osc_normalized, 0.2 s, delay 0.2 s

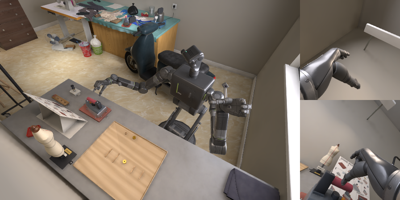R 529 -555 212, 89 18 -41, 40 9 91, 56, tips 14 -3 124, 14 93 126, 6 44 74, -10 40 66, -22 39 59. L 411 308 664, 84 -32 44, 0 -81 -59, 96, tips 15 12 123, 21 -106 124, 4 -106 125, -13 -107 122, -28 -104 102. Base. Camera 902 328 1088, -52 -43 -74, -67 74 3

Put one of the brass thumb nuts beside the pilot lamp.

[0.094, 0.254, -0.072, -0.029, 0.145, -0.001, 0.11, 0.000, 0.018, 0.000, -0.004, -0.037, 0.004, 0.000, 0.000, 0.000, 0.000, 0.000, 0.000, 0.000, 0.000, 0.000, 0.000, 0.002, 0.000, 0.000, 0.000, 0.000, -1.00, 0.000, 0.000, 0.000, 0.000, 0.000, 0.000, 0.000, 0.000, 0.000, 0.000, 0.000, 0.000, 0.000, 0.000, 0.000, 0.000, 0.000, 0.000]
